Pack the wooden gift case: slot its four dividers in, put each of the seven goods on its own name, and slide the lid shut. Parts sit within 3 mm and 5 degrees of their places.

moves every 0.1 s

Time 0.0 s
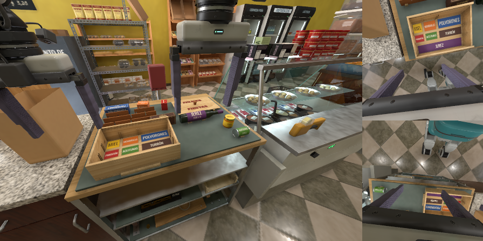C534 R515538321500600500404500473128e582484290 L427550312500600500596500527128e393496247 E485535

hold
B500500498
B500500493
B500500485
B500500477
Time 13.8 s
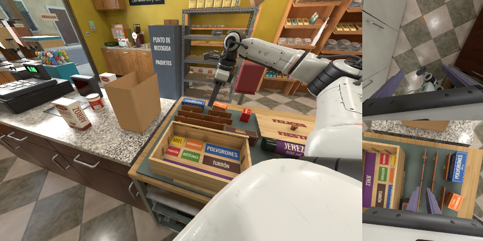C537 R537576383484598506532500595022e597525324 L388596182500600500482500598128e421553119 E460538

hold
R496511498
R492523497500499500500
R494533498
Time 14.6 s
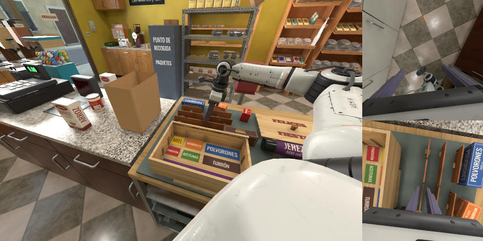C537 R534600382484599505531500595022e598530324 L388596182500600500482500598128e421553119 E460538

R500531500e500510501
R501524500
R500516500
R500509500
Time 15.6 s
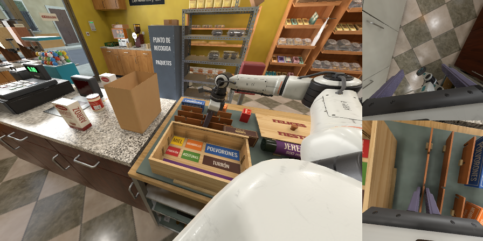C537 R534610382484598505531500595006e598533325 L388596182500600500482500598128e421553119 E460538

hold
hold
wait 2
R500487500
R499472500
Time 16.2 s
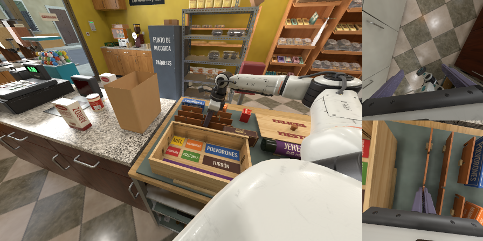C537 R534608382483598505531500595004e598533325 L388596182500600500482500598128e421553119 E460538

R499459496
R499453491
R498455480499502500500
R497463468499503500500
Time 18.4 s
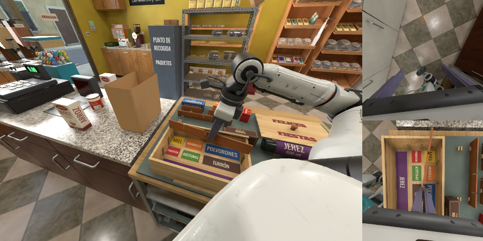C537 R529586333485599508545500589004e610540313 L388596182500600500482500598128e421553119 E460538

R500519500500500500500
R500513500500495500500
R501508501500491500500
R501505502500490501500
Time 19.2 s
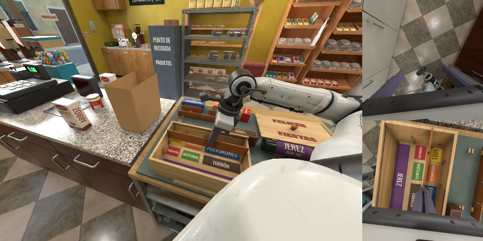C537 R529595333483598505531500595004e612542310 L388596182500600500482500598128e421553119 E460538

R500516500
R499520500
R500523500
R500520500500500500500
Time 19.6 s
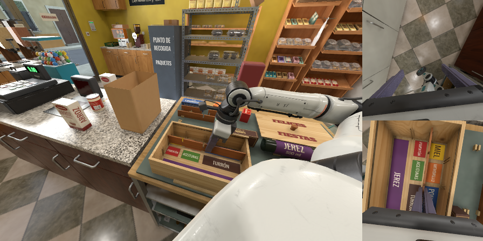C537 R529603333483598505531500595004e613542309 L388596182500600500482500598128e421553119 E460538

R500514500500500500512
R500507499
hold
R500501500
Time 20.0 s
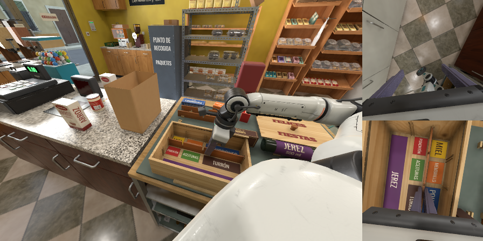C537 R529608333483598505531500595016e613542309 L388596182500600500482500598128e421553119 E460538

hold
R500500500
hold
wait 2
R500492500
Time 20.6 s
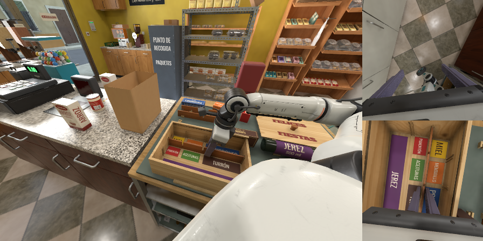C537 R529608333483598505531500595016e613542309 L388596182500600500482500598128e421553119 E460538

R500483500
R500471500
R500461501
R500453503
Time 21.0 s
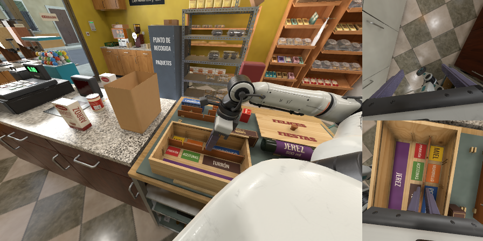C537 R529596333483598505531500595016e612542310 L388596182500600500482500598128e421553119 E460538

R501453508500500499506
R504468524499500497500
R506486540498500496500
R508498550498500496500
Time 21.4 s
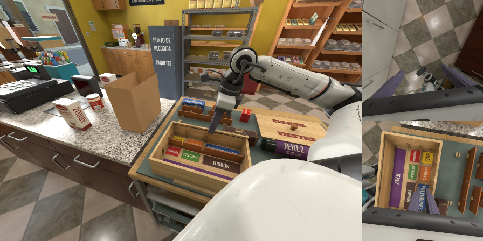C537 R531582343486599504531501595016e608537316 L388596182500600500482500598128e421553119 E460538

R508502552499500496500
R509504552500500496500
R509505552500500496500e481486515
R509505553500500496500e478484517
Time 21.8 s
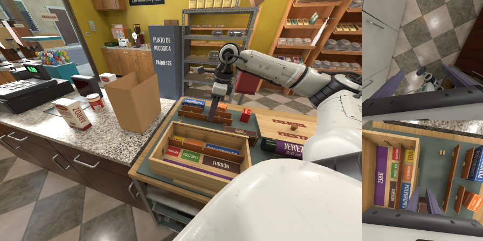C537 R534584366492600501531502595022e600533323 L388597182500600500482500598128e421553119 E460538

R508504554500500496500e474485518
R508505553500500496500e470487519
R508504550501500496500 L500500500
R507504540501500496500
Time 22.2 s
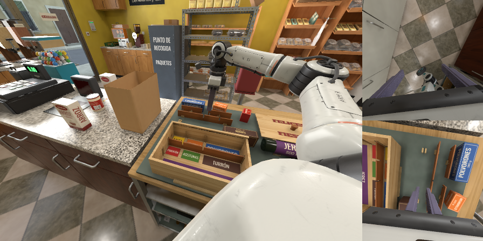C537 R538585388497600499531502595022e587526331 L388596182500600500482500598128e421553119 E460538

R506503529501500497500
R504502516
hold
hold
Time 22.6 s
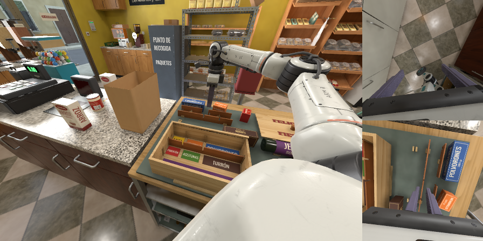C537 R539585396499600500530501595022e581525334 L388596182500600500482500598128e421553119 E460538

hold
hold
hold
hold
R500512501
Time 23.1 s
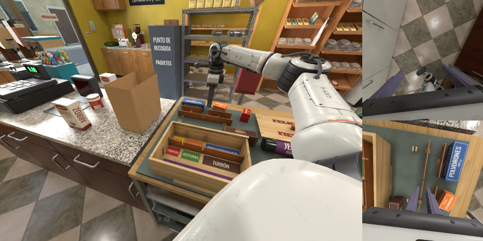C537 R539585396500600500531500595022e581525334 L388596182500600500482500598128e421553119 E460538

R500524501
R500534501
R500538500
R500536500500500500500
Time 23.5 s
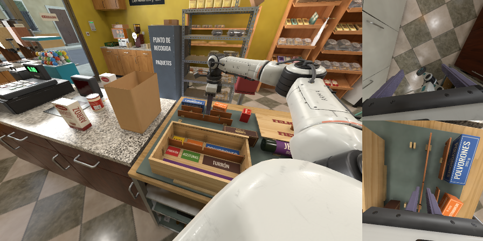C537 R539599396500600500531500595022e582529334 L388596182500600500482500598128e421553119 E460538

R500530500
R500523500
R500517500
R500509500
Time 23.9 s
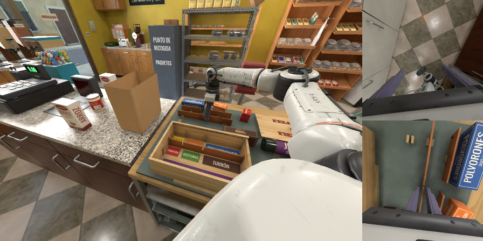C537 R539610396500600500531500595022e581532335 L388596182500600500482500598128e421553119 E460538

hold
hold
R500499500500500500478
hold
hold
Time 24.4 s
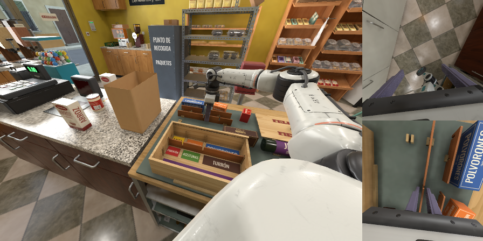C537 R539610396500600500531500595022e581533335 L388596182500600500482500598128e421553119 E460538

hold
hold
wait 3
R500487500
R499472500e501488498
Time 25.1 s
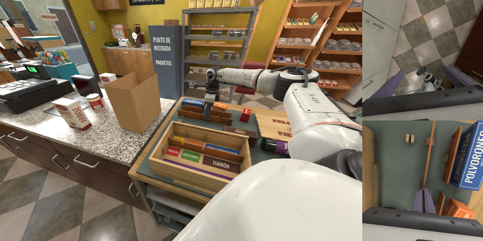C537 R539608396500600500530500595004e582532334 L388596182500600500482500598128e421553119 E460538

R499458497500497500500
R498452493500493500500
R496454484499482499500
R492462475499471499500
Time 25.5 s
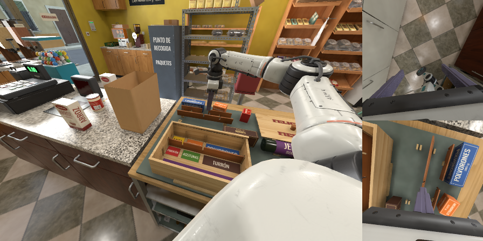C537 R538589393500600500517500599000e584526333 L388596182500600500482500598128e421553119 E460538

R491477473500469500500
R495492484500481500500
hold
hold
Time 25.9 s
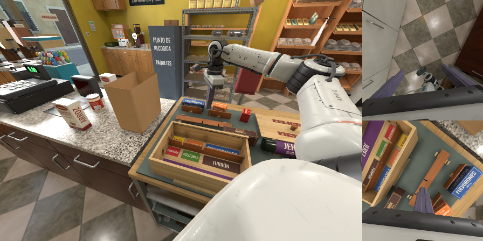C537 R536583385500600501488499599000e587526331 L388596182500600500482500598128e421553119 E460538

R498501503500507500540
R496503507500514500540
R494505510500520500540
R493506511499523500540
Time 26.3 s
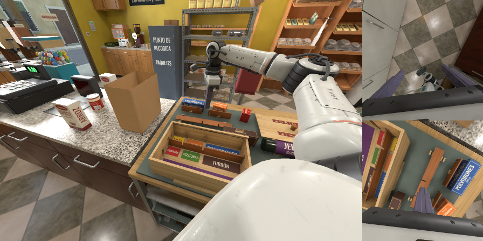C537 R534584388500600500506500600000e584526332 L388596182500600500482500598128e421553119 E460538

R495504510500519500540
R496503507500513500540
R498502504500507500525
hold
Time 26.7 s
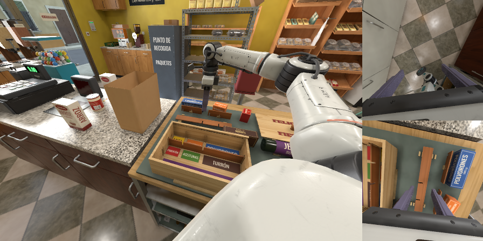C537 R532586391500600500527500596059e580525334 L388596182500600500482500598128e421553119 E460538

hold
hold
hold
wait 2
R500510499
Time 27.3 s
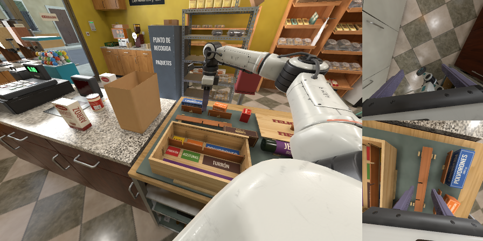C537 R532586391500600500527500596059e580525334 L388596182500600500482500598128e421553119 E460538

R500521499
R500530500
R499532500
R499534500
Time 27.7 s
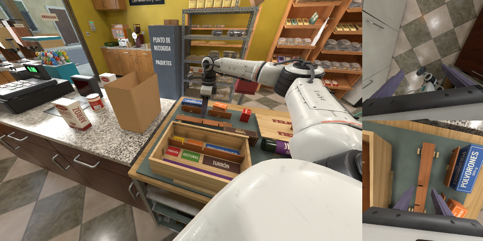C537 R532599391501600500527500596059e581529334 L388596182500600500482500598128e421553119 E460538

R500533500
R500527500
R500520500e501503499
R500514500
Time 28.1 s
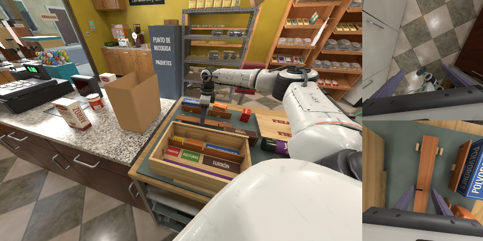C537 R532609391501600500527500596059e581532335 L388596182500600500482500598128e421553119 E460538

R500510500
R500507500
hold
hold
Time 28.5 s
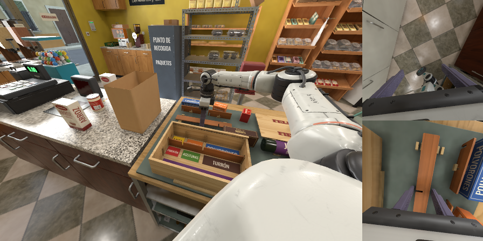C537 R532612391500600500527500596059e580533335 L388596182500600500482500598128e421553119 E460538

R500499500500500501480
hold
hold
hold
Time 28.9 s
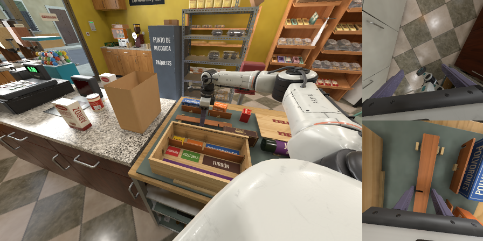C537 R532612391499600500527500596047e581533335 L388596182500600500482500598128e421553119 E460538

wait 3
R500500500500500500493
R500500500500500499504
hold
hold
R500501500500500500500
hold
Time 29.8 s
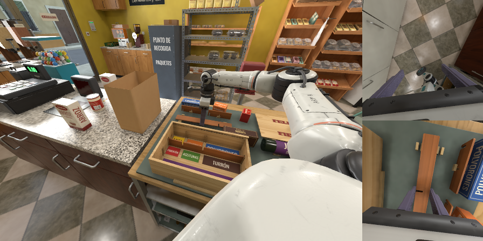C537 R532612391500600500527500596044e581533335 L388596182500600500482500598128e421553119 E460538

hold
R500490500
R500479500
R500467500
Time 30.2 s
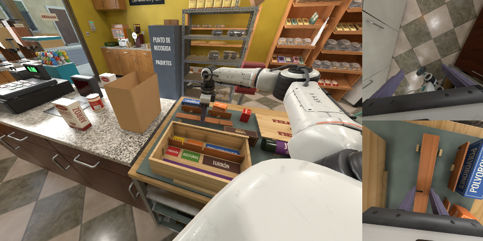C537 R532608391500600500527500596044e581532335 L388596182500600500482500598128e421553119 E460538

R500459500
R500453500
R500452500e497485499
R500461499e496484499
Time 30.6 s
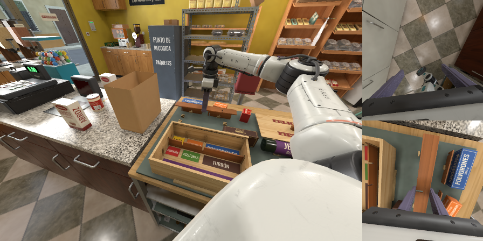C537 R532586391499600500527500596044e581526334 L388596182500600500482500598128e421553119 E460538

R500473499e497489499
R500486500
hold
hold
R500500500
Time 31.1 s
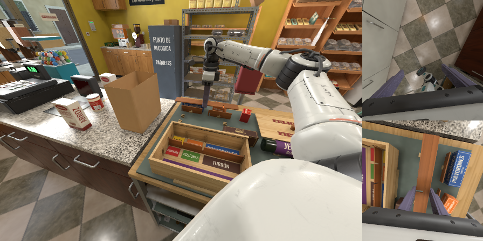C537 R532581391500600500527500596044e580523334 L388596182500600500482500598128e421553119 E460538

B500500499
B500500490
B500500474
L500500501 B499500457
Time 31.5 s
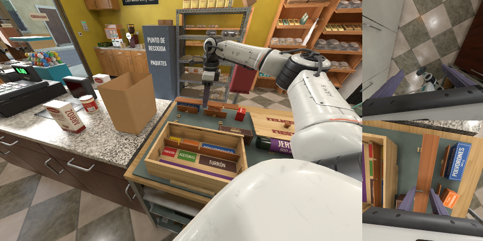C537 R532581391500600500527500596044e578523335 L388597182500600500482500598128e423553118 E460538

R502501500 B499500444
R502500500 B499500438
L500500501 B499500438
B499500445
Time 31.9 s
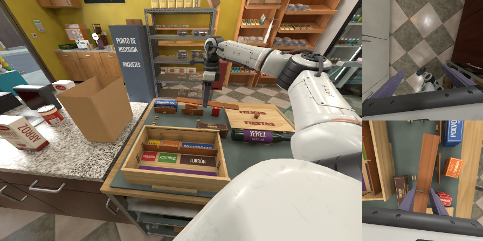C537 R533581391500600500527500596044e578524335 L388597182500600500482500598128e423553117 E460538

L500500500 B499500457
L500500499 B499500473
hold
R498500500 L500500498
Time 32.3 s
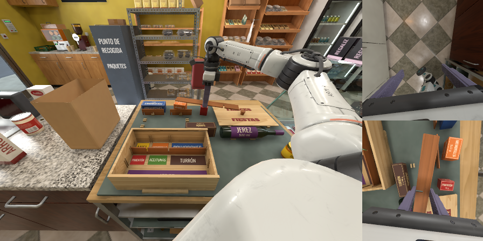C537 R532581391500600500527500596044e581524334 L388596182500600500482500598128e421553120 E460538

hold
hold
hold
R490500490500492500500
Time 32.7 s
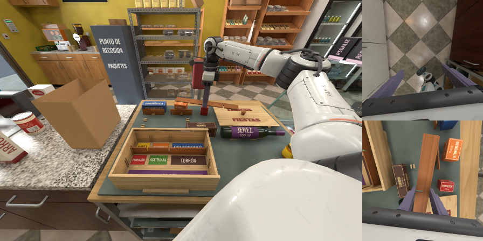C537 R532581391500600500527500596044e580523334 L388596182500600500482500598128e421553119 E460538

R478501480500484500500
R469502471500477500500
R464502465500472500500
R461502463499470500500
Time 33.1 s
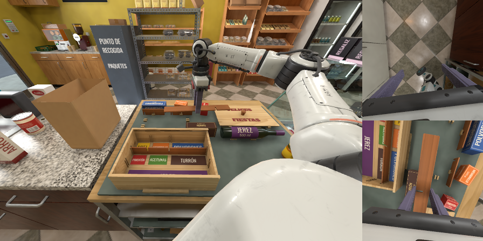C537 R520582379501600501495499600044e579524334 L388596182500600500482500598128e421553119 E460538

R460502463499470500500
R461503463499471501500e486494504
R461503463499471501500e483492504
R461502463499470500500
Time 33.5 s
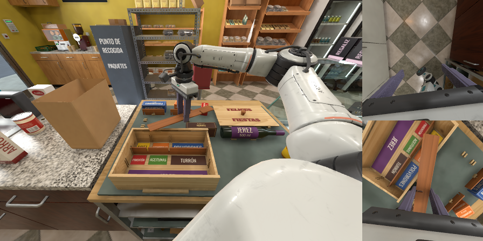C537 R501583361500600500446500584044e572521336 L388596182500600500482500598128e421553119 E460538

R461502463500470500500
R460502463500470501500
R461502463499470501500
R461503463499471500500
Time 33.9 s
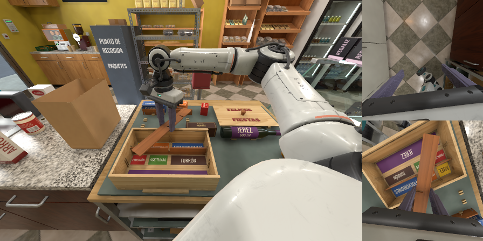C537 R483584345500600500414500552044e560520339 L388596182500600500482500598128e421553119 E460538

R461503463500471500500e463493501
R461502463500471501500
R463502465499472501500
R470502472499477500500
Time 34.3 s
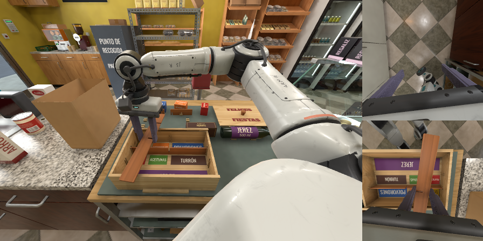C537 R467585329501600500401501511044e543518339 L388596182500600500482500598128e421553119 E460538

R479501480500484500500
R489500490500492501500
R497500497
hold
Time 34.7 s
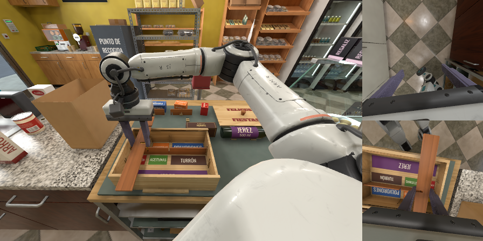C537 R463586325500600500400500500044e537518338 L388596182500600500482500598128e421553119 E460538

R500500500500500500500
hold
hold
hold
R500507501
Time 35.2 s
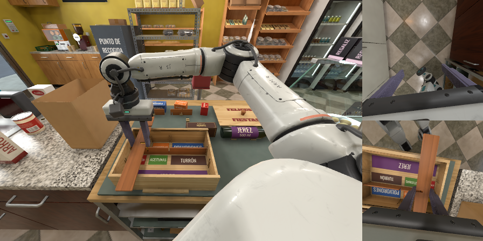C537 R463586325500600500400500500044e537518338 L388596182500600500482500598128e421553119 E460538

R500513501500500499500
R501515501
R500512500500500500512
R500507500
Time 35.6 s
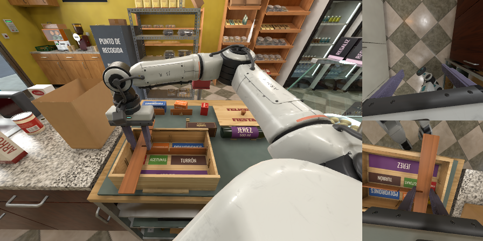C537 R463591325501600500400501500044e536520338 L388596182500600500482500598128e422553119 E460538

hold
hold
hold
hold
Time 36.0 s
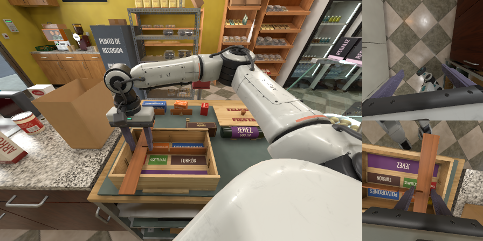C537 R463592325501600500400501500056e536521338 L388596182500600500482500598128e421553119 E460538

hold
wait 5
R500491500500500500511
R501482500
R506473500500500501500e509486498
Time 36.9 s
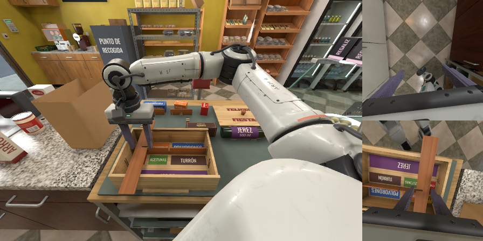C537 R463588325501600500400501500056e537519338 L388596182500600500482500598128e421553119 E460538

R512470501500500504500e520486499
R510478503500500513500
R506490504500500522500
R503497505500500527500
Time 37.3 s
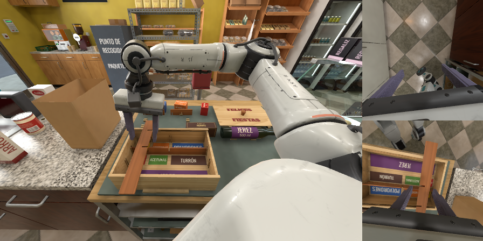C537 R467579326487599500401487500067e553518339 L388597182500600500482500598128e422553119 E460538

R501498505500500528500
R501497505500500528500
R502497505500500528500
R503497505500500528500
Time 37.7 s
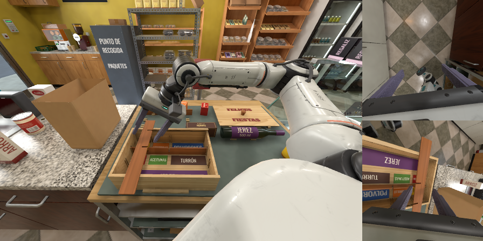C537 R467578329442582500418442500067e581530335 L388596182500600500482500598128e422553119 E460538

R502496505499500527500
R500499505499500526500
R498504505500500523500
R493513504501500514500
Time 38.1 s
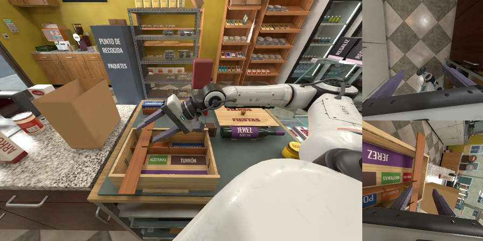C537 R468578331416554500446416500067e599538324 L388596182500600500482500598128e421553119 E460538

R488521501500500505500
R485520500
R484514500
R485510500500500500500
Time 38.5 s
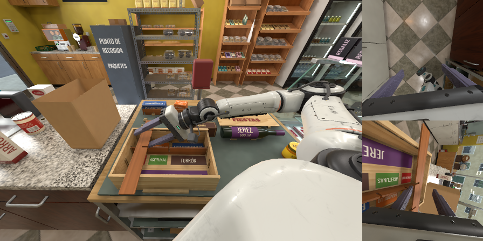C537 R463585331414550500450414500067e594540327 L388596182500600500482500598128e422553119 E460538

R487508500500500500460
R492505500500500500460
R497501501500500500460
hold
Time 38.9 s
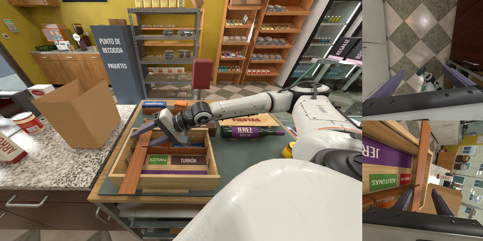C537 R458588331414550500450414500051e590541330 L388596182500600500482500598128e422553119 E460538

R500500500500500500460
R500500500500500500471
Re499496501
hold
